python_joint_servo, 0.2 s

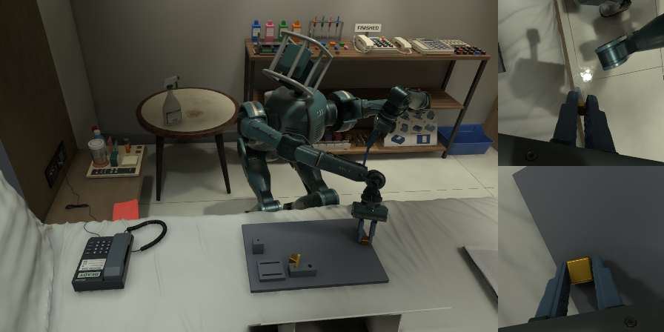R joints 103 -6 -113 53 86 -77 -91, 623 7 616, 41 -23 -88, -47 -88 1, 25. L joints 118 46 -83 104 131 -104 -57, 355 153 816, -16 -20 -97, -81 59 1, 9. Torso joints 15. Base. Camera 1313 -693 1547, -76 29 -59, 33 94 4
right.servo_j([1.790, -0.111, -1.970, 0.930, 1.502, -1.347, -1.588])
right.gripper.move(0.025)
left.servo_j([2.063, 0.799, -1.441, 1.809, 2.287, -1.814, -1.003])
left.gripper.move(0.009)
torso.move(0.015)
base.move(0.000, 0.000, 0.000)

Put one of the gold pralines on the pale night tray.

right.gripper.move(0.022)
left.gripper.move(0.008)
